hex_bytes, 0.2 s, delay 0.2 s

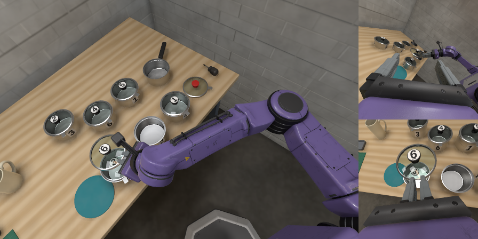R -206 574 171, -63 72 29, 42 0 91, 14. L -425 440 -126, 30 10 95, 90 -36 -25, 94. Camera 755, -6 88 46, 100 7 0

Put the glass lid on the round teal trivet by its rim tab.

80360A8DD800800800FFF800800800800800800000
